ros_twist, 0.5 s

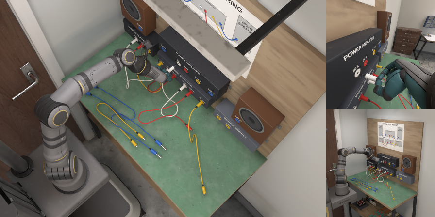R 580 0 243, 63 8 -78, -4 -99 -14, 0, tips 14 30 91, 16 44 92, 6 38 52. Base. Camera 86 -510 1593, 26 28 -92, 73 -68 0

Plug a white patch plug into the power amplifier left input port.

twist: {linear: {x: 0.025, y: -0.001, z: -0.002}, angular: {x: 0.01, y: 0.04, z: 0.00}}
gripper: {position: 0.000}
thumb: {thumb_x: 0.000, thumb_y: 0.000, thumb_z: 0.000}
index: {index_x: 0.000, index_y: 0.000, index_z: 0.000}
middle: {middle_x: 0.000, middle_y: 0.000, middle_z: 0.000}
cmd_vel: {linear: {x: 0.000, y: 0.000}, angular: {z: 0.000}}
